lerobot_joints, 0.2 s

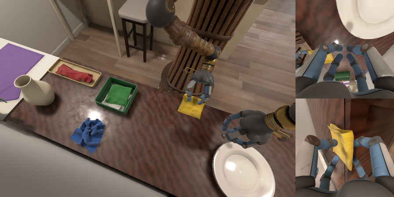R joints 5 83 -137 118 17 -93 5, 579 26 12, 79 -1 -61, -42 71 -56, 64, tips 0 -42 177, 41 1 177, 1 41 176, -38 0 176. L joints 45 89 -107 91 98 -57 -94, 756 188 116, 9 -30 -95, 73 66 -14, 24, tips 0 22 179, 22 0 179, 0 -22 179, -22 0 179. Torso joints 353. Base. Camera 1036 -112 745, -44 -15 -88, -35 93 2
{"right_j1.pos": 5.1, "right_j2.pos": 82.5, "right_j3.pos": -136.7, "right_j4.pos": 118.3, "right_j5.pos": 17.3, "right_j6.pos": -93.0, "right_j7.pos": 4.8, "right_grip.pos": 33, "right_thumb_x.pos": 0.0, "right_thumb_y.pos": -42.0, "right_thumb_z.pos": 176.7, "right_index_x.pos": 41.1, "right_index_y.pos": 0.7, "right_index_z.pos": 176.5, "right_middle_x.pos": 0.6, "right_middle_y.pos": 41.4, "right_middle_z.pos": 176.3, "right_ring_x.pos": -38.4, "right_ring_y.pos": 0.1, "right_ring_z.pos": 176.1, "left_j1.pos": 45.0, "left_j2.pos": 89.2, "left_j3.pos": -107.3, "left_j4.pos": 91.3, "left_j5.pos": 98.1, "left_j6.pos": -56.5, "left_j7.pos": -94.2, "left_grip.pos": 12, "left_thumb_x.pos": 0.0, "left_thumb_y.pos": 21.7, "left_thumb_z.pos": 178.9, "left_index_x.pos": 22.1, "left_index_y.pos": -0.1, "left_index_z.pos": 179.0, "left_middle_x.pos": 0.3, "left_middle_y.pos": -21.9, "left_middle_z.pos": 178.9, "left_ring_x.pos": -22.0, "left_ring_y.pos": 0.4, "left_ring_z.pos": 179.2, "t1.pos": 352.8, "forward.pos": 0.0, "left.pos": 0.0, "turn_left.pos": 0.0}

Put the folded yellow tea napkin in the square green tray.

{"right_j1.pos": 5.1, "right_j2.pos": 82.5, "right_j3.pos": -136.8, "right_j4.pos": 118.3, "right_j5.pos": 17.1, "right_j6.pos": -93.3, "right_j7.pos": 4.9, "right_grip.pos": 29, "right_thumb_x.pos": 0.0, "right_thumb_y.pos": -39.2, "right_thumb_z.pos": 176.8, "right_index_x.pos": 36.2, "right_index_y.pos": -0.4, "right_index_z.pos": 176.1, "right_middle_x.pos": -0.4, "right_middle_y.pos": 37.0, "right_middle_z.pos": 175.8, "right_ring_x.pos": -35.6, "right_ring_y.pos": 0.1, "right_ring_z.pos": 175.7, "left_j1.pos": 45.0, "left_j2.pos": 89.2, "left_j3.pos": -107.3, "left_j4.pos": 91.3, "left_j5.pos": 98.1, "left_j6.pos": -56.5, "left_j7.pos": -94.2, "left_grip.pos": 12, "left_thumb_x.pos": 0.0, "left_thumb_y.pos": 21.7, "left_thumb_z.pos": 179.0, "left_index_x.pos": 21.9, "left_index_y.pos": -0.1, "left_index_z.pos": 179.1, "left_middle_x.pos": 0.3, "left_middle_y.pos": -21.8, "left_middle_z.pos": 179.1, "left_ring_x.pos": -21.8, "left_ring_y.pos": 0.4, "left_ring_z.pos": 179.2, "t1.pos": 352.9, "forward.pos": 0.0, "left.pos": 0.0, "turn_left.pos": 0.0}
